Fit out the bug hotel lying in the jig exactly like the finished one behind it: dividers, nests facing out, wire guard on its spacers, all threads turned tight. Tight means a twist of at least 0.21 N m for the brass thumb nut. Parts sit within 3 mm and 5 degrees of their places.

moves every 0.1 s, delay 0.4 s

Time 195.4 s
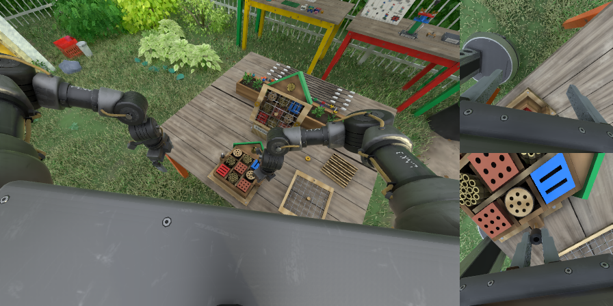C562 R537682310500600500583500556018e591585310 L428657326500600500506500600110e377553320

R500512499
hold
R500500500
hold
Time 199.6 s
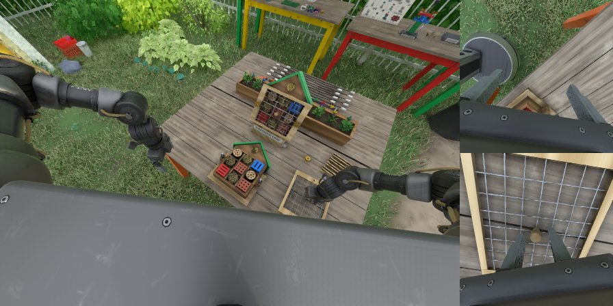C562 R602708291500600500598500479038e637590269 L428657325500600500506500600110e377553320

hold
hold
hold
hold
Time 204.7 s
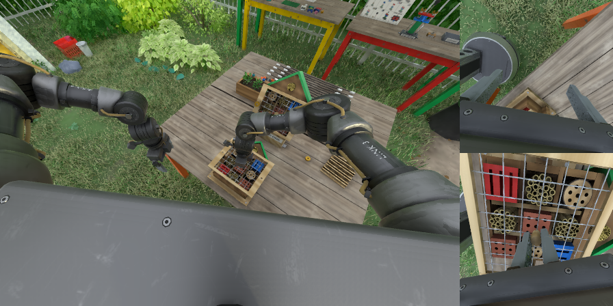C562 R513681329500600500529500596016e563579317 L428656325500600500506500600110e377553320

R499501499
R500506500
R500511500
R501511500
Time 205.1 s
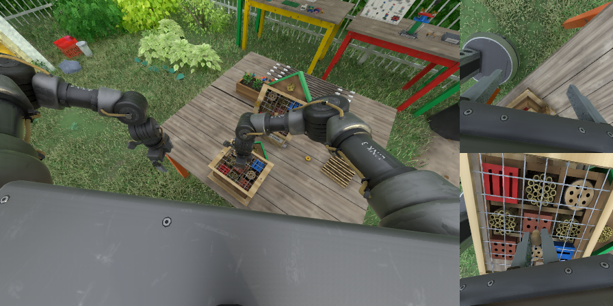C562 R513681328500600500529500596016e563580317 L428656325500600500506500600110e377553320

R501508501
hold
R500501500
hold
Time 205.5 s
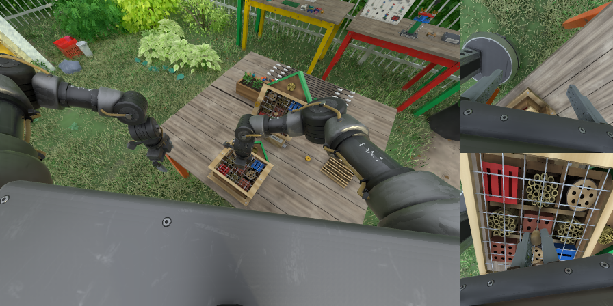C562 R513685328500600500529500596016e562582316 L428656326500600500506500600110e377553320

hold
R500500500500500500517
hold
hold
hold
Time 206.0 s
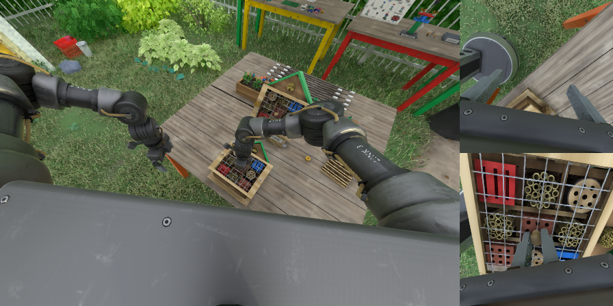C562 R513686329500600500529500596016e562583316 L428656326500600500506500600110e377553320

hold
hold
R500491500500501500500
R501475500500502500500
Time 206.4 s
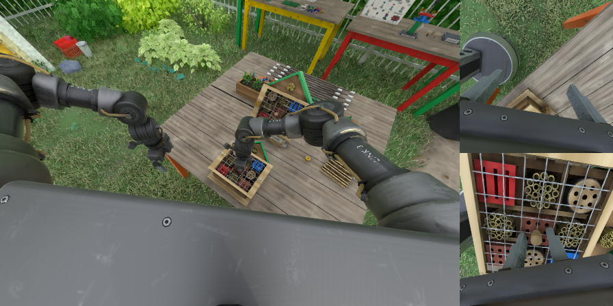C562 R513686329500600500529500596033e562583316 L428656326500600500506500600110e377553320

R507466498501506500500
R519468495501510500500
R532480492501512500514
R545495491501514501500
R552507494501515501500
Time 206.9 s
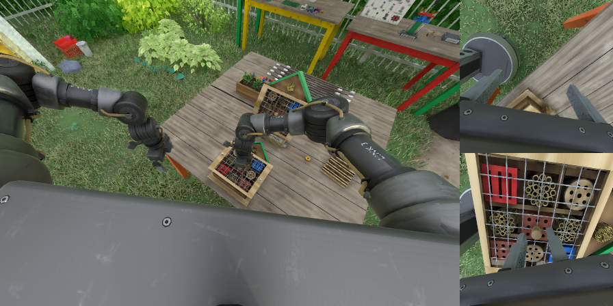C562 R514678328500600501533499595033e565578317 L428656325501600500506500600110e377553320

R554512499501516501500
R553512504502516500500
R553512509502516500500
R552512512502516501500
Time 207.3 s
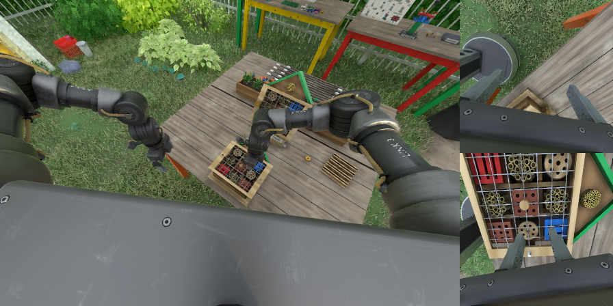C562 R528674326500600502548498588047e578575317 L428656326501600500506500600110e377553320

R552512514501515501500
R552512515501515501500
R551512516502515501500
R550511517502516501500e525499484
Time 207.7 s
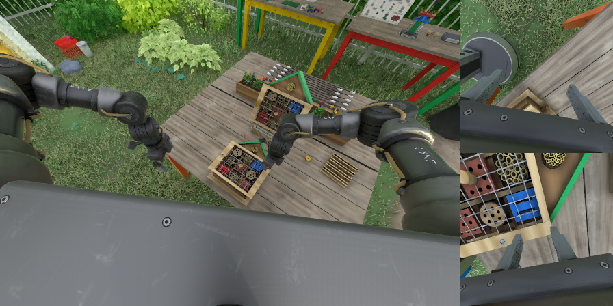C562 R552679329500600505569496572047e602578309 L428656326501600500506500600110e377553320

R550511518502516501500
R550511518502515501500
R551512517502515502500
R550512517502516502500
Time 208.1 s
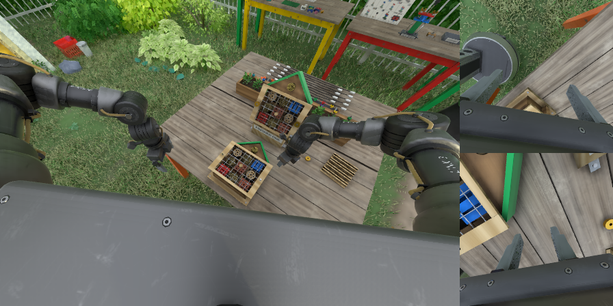C562 R571684334500600507581496558047e612578303 L428656326500600500506500600110e377553320

R550513518502516502500
R549516518502515502500
R549519517502515501500
R540521514502514501500
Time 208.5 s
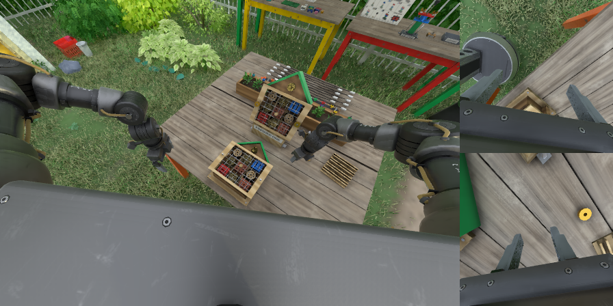C562 R592689341499600509592497538047e619579297 L428656326501600500506500600110e377553320

R527522510502512501500
R513518506501507501500
R505510502
hold
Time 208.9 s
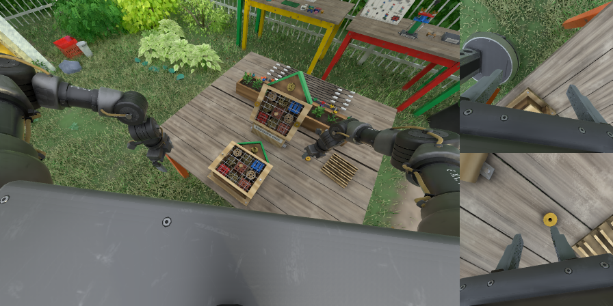C562 R612696348499599512599499517047e620584294 L428656326500600500506500600110e377553320

hold
hold
R499509501
R498518501
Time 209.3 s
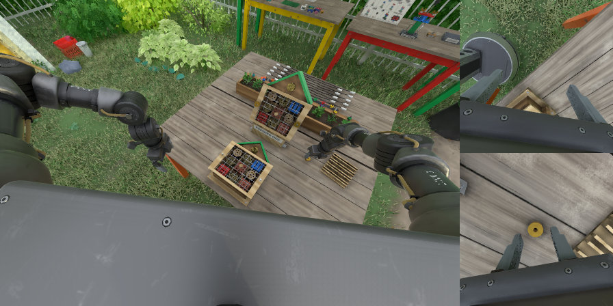C562 R618702350499599513600500508047e613591295 L428656325500600500506500600110e377553320

R498521501
R500516502
R500509502
hold
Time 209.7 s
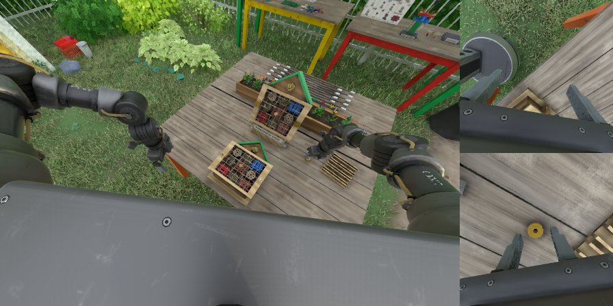C561 R617704351499599513600500508047e612592296 L428656326500600500506500600110e377553320

hold
R500500500500501500469
R500500500
hold
